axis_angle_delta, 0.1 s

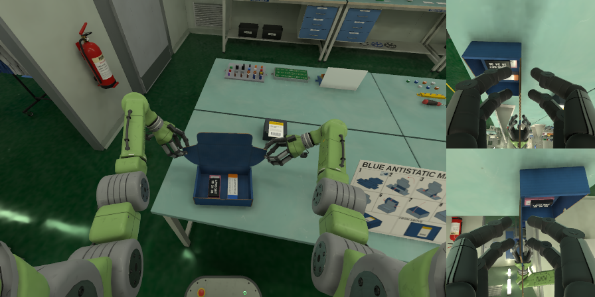R 595 -191 999, 3 80 -60, -100 5 2, 20, tips 18 -19 145, 18 17 145, -18 18 145, -18 -17 145. L 608 171 1020, -4 -47 -88, 100 -4 -2, 25, tips 18 21 146, 18 -20 146, -18 -20 146, -18 20 146. Base. Head 0 52. Camera 110 0 1660, 62 0 -79, 0 -100 0

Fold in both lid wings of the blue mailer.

right position: 0.1 1.4 -1.0; rotation: -0.18 -0.19 0.97 0.4; gripper: 0.7; thumb: 0.0 0.9 -0.3; index: 0.0 -1.3 -0.4; middle: 0.0 -1.2 -0.4; ring: 0.0 1.3 -0.4
left position: 0.1 -1.3 -2.5; rotation: -0.06 -0.95 0.31 0.2; gripper: 1.9; thumb: 0.0 -0.5 -0.1; index: 0.0 0.6 -0.2; middle: 0.0 0.6 -0.2; ring: 0.0 -0.6 -0.2
base: 0.0 0.0 0.0
head: 0.1 0.0
